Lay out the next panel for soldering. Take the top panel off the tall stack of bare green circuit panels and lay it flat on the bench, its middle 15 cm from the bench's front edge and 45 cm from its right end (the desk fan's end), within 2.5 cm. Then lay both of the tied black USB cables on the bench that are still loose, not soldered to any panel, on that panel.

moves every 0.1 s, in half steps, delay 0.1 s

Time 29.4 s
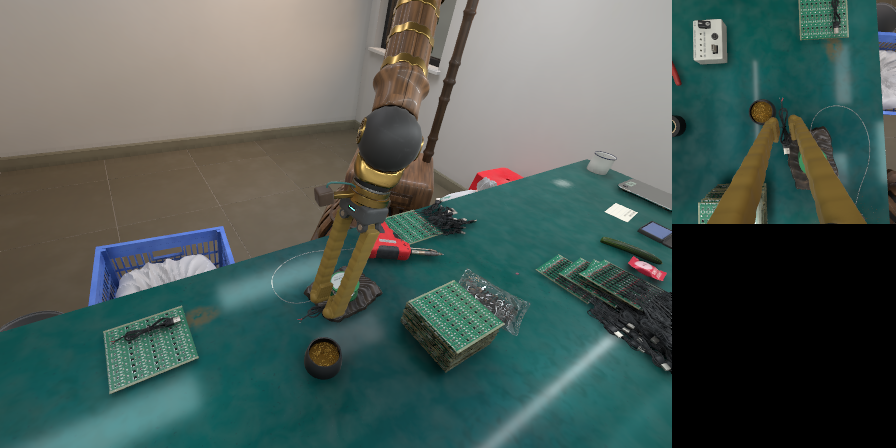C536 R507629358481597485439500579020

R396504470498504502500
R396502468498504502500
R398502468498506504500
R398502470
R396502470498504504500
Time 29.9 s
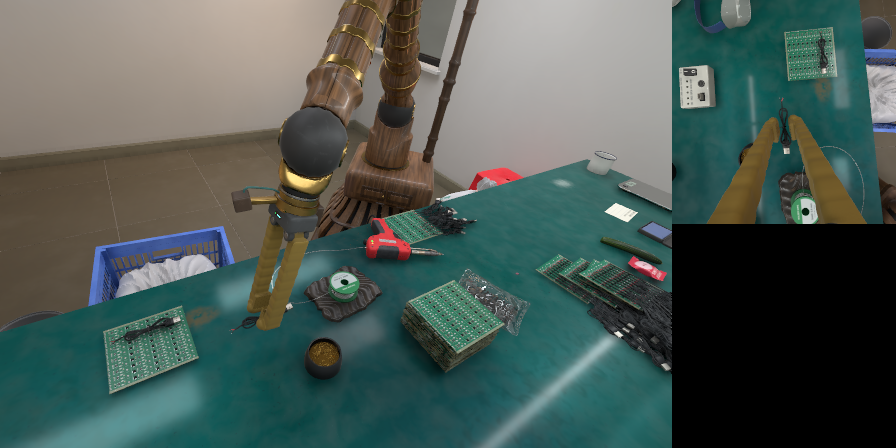C536 R475630349480597486442500582020

R396500470498504504500
R396502470498504504500
R398504470498504504500
R400510471498504504500
R408528473498504504500
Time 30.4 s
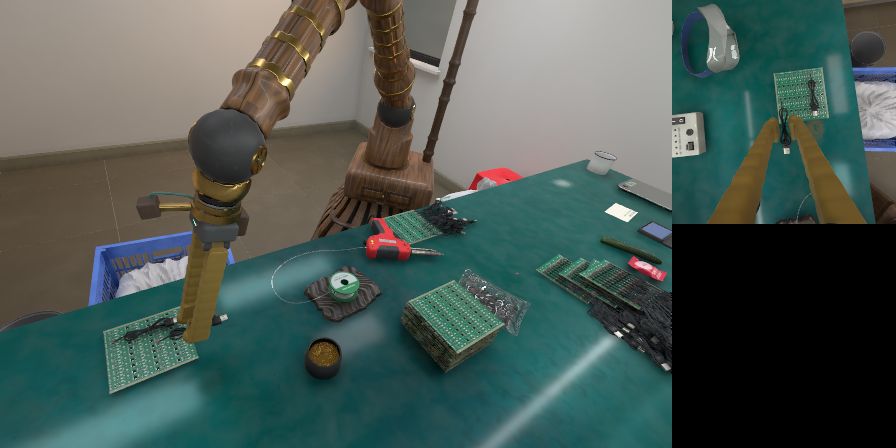C536 R447631340478597486446500584020

R422546476
R449550484498502502500
R475544492
R492534497
R500526500
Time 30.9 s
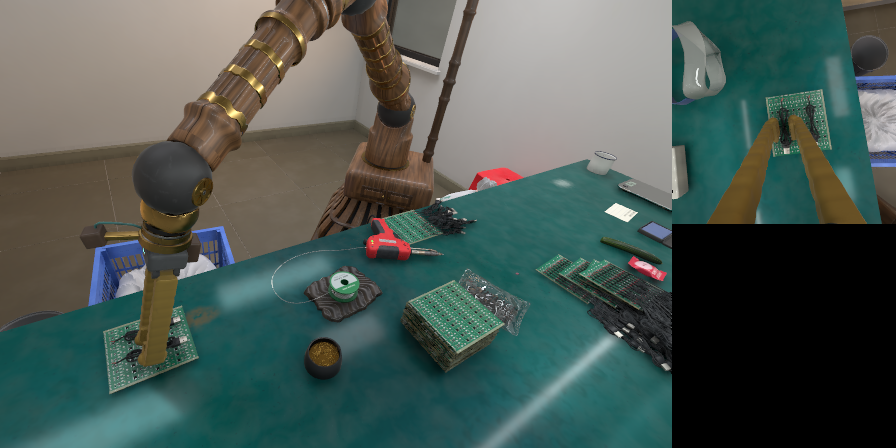C536 R434643337477596486447500585020

R502510500
R500502500500500502511
hold
hold
hold
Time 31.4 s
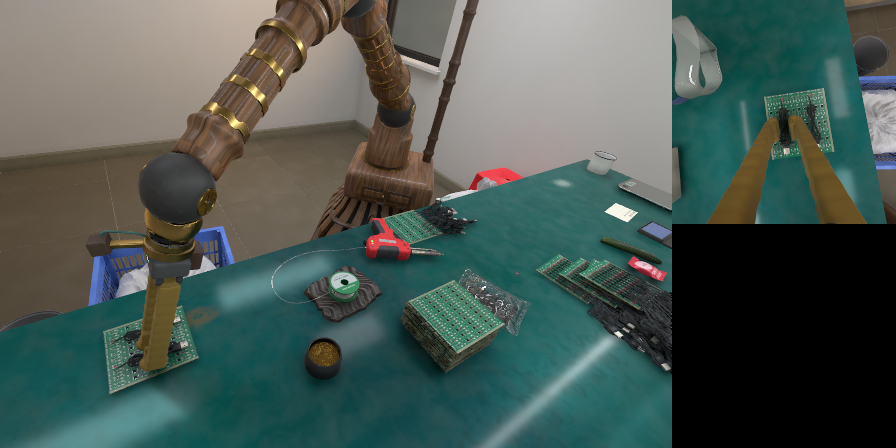C536 R434645337476596486447500585020

hold
hold
hold
hold
R502482500
R502460500500500500540
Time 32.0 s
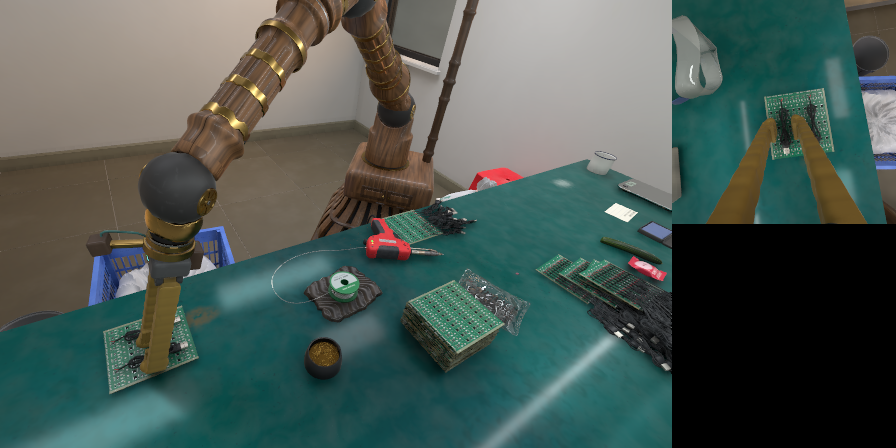C536 R434645337476596486447500585031

R502436504500500500540
R505426512500500500540
R512420525500500500540
R518422533500500500540
R519428538500500498540
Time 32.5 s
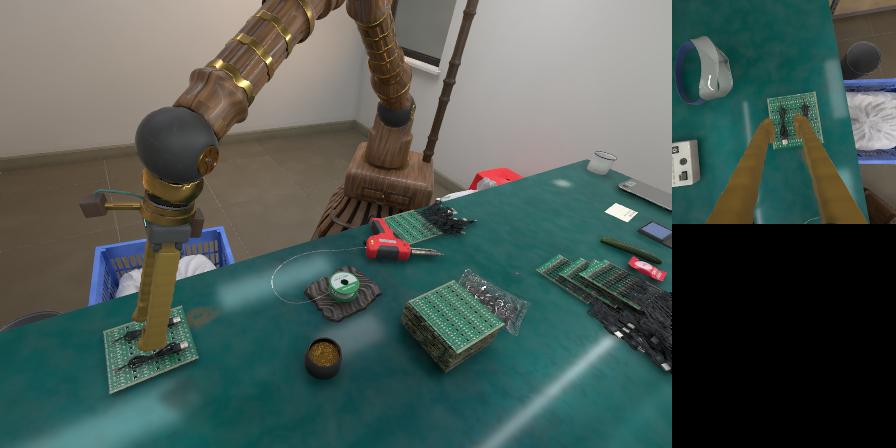C536 R436626341476596485447500585049

R519436536502500498540
R514452527502500500540
R509468517502500500540
R503486508502500498540
R502494502500500498540
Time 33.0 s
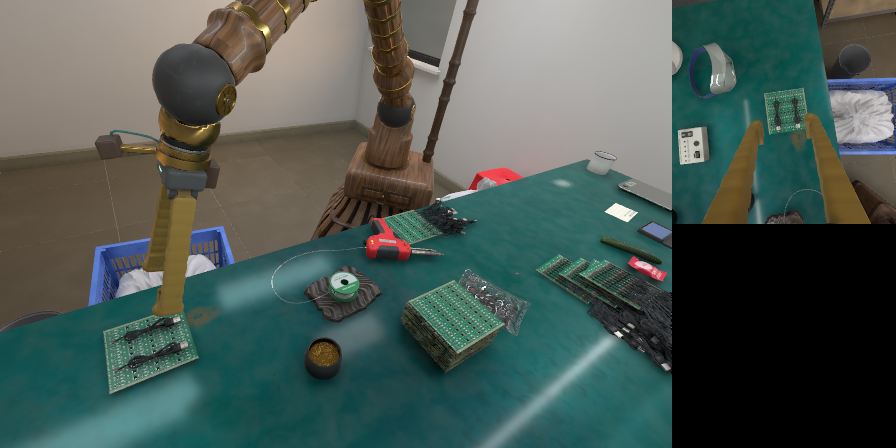C536 R440612348476596485447500585094

R500500500500500500540
R500498500500500500533
hold
hold
hold
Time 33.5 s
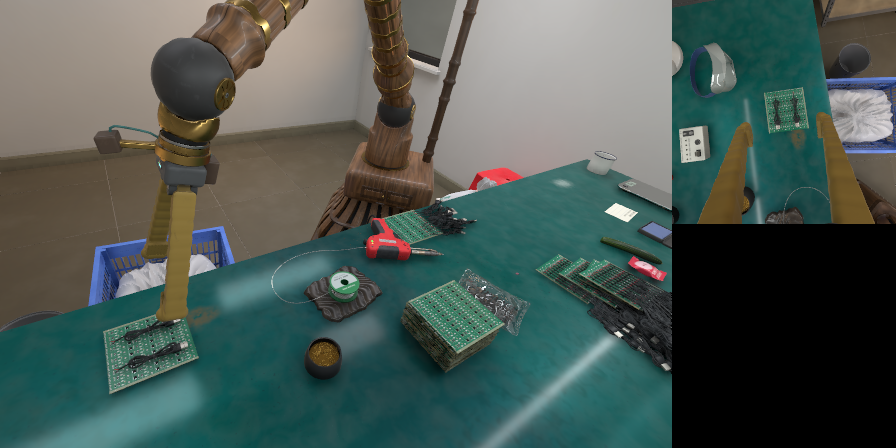C536 R440612348477596485447500585134

hold
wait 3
R500498502
hold
hold
hold
